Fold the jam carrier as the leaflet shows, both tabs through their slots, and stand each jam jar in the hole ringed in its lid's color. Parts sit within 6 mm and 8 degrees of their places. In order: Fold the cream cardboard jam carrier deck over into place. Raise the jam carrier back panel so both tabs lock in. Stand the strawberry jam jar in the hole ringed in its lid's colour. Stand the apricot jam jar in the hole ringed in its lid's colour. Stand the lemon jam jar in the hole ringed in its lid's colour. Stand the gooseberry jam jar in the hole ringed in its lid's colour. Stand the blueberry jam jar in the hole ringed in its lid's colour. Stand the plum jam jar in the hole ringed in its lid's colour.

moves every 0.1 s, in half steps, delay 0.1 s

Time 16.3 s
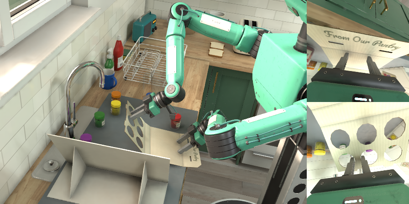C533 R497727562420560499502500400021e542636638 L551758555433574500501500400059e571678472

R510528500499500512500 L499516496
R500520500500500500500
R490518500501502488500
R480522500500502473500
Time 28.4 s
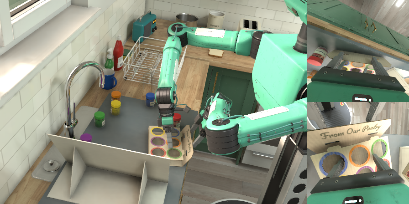C533 R542755555520591465493465406094e546667659 L564747557456590500500500400090e570671470

L474492498500498529500e497502514
L476496499501500525500e498502508
L478498499500500520500e497498505
L482498500501500516500
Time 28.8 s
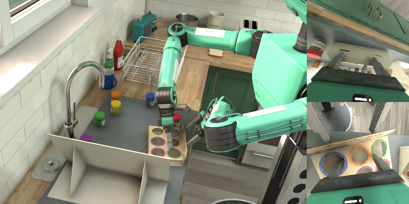C533 R542755555520591465493465406094e546667659 L558745557439579500500500400090e569671473

L486498499499500512500
L490500498500498508500
L492500498
hold
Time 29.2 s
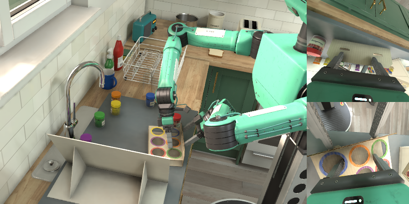C533 R542755556520591465493465406094e546667659 L556746557434575500500500400090e569671474

hold
hold
R508488508 L513486499
R507466516e506480520 L529472496
R501442525e510466531 L546460485500500498500
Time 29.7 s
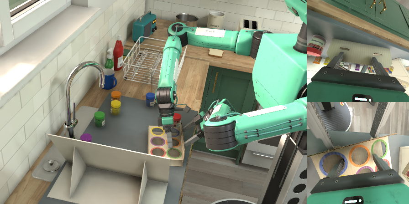C533 R542754556521591465494466406094e546667660 L556744557433575500501500400090e569671474

R497428532500504500497 L550456470500500492500
R501444535506516499500 L528466437500500480500e523460423
R505466536513528499496 L500478406501500469500e544448381
R508486537515532499500 L485486388501500466500e562444364
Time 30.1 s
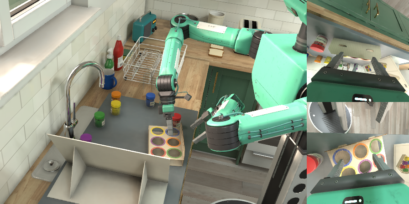C533 R542742563519592465488466407091e549659668 L564737551439579500500500400090e571666466

R509492535515534499500 L484488384499500465500e571446370
R510494537515534499500 L485484388499500465500
R512492537515534499495 L486482393499498465500
R512492539514534501500 L485482390499498465500e577460417
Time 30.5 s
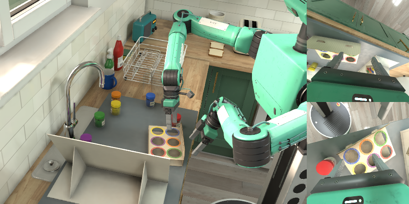C533 R543740571512595471465476409089e552654673 L561734527461592500500500400090e585655439

R510494537514534501500 L486484393501500466500e575466428
R510494537515534499500 L486484393501500467500e568472441
R512494537515534499496 L488484397499500467500
R510492537515534499500 L490486416500500473500
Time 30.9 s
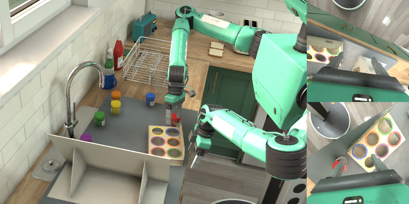C533 R545739579505598479443486419084e554650677 L557730504485599501501501400090e601647423

R512494539515534499500 L494490441500500480500
R512494539515534499500 L499492469
R514494540514534501496 L502496490
R512492539514532501500 L502498498498500500500
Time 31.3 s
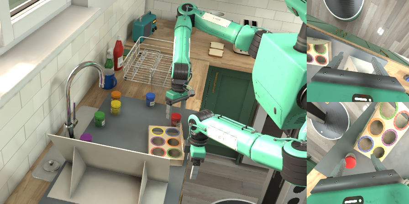C533 R547738587501599489424494435080e557648680 L555728491500600501501501400090e608646418

R513492536513530499500e505490503
R510494529511526498500e503488503
R508496520508520500500
R504496511
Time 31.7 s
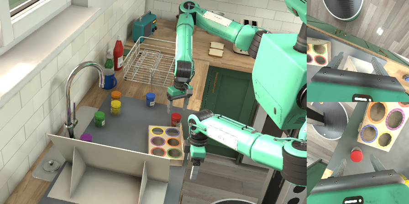C533 R549736595500600498411499454076e559646682 L555728490500600500501500400090e608646418

R503498505502502500500
hold
hold
hold
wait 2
